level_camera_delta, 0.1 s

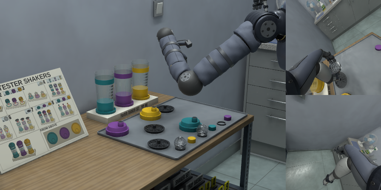R 568 289 2206, 0 100 0, -22 0 98, 96, tips 15 -12 123, 21 106 124, 4 106 125, -13 107 122, -28 104 102. L 165 554 1962, 1 100 0, -55 0 -84, 40, tips 15 -20 124, 23 -75 125, 6 -75 125, -10 -42 56, -22 -41 51. Base. Camera 738, 0 31 95, 100 0 0

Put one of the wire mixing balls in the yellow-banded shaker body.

R500500500 L461471532500475501485t501486497i499507499m500507498r500501501l500500500 B500500500
